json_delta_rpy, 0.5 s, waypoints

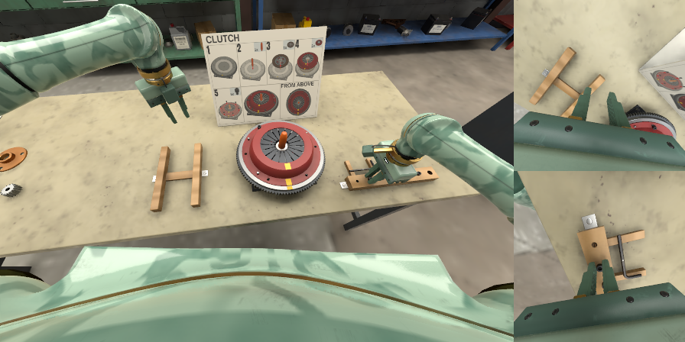R 385 -359 41, 0 0 -100, 99 14 0, 12. L 521 245 159, 1 0 -100, 62 -79 0, 30. Base. Camera 127 1 529, 49 1 -87, 2 -100 0

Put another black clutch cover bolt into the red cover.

{"right": {"position": {"x": 5.7, "y": 42.8, "z": 65.5}, "rotation": {"roll": 0.0, "pitch": -0.1, "yaw": 0.0}, "grip": 0.00}, "left": {"position": {"x": 0.1, "y": 0.0, "z": 0.3}, "rotation": {"roll": 0.0, "pitch": -0.1, "yaw": 0.0}}}
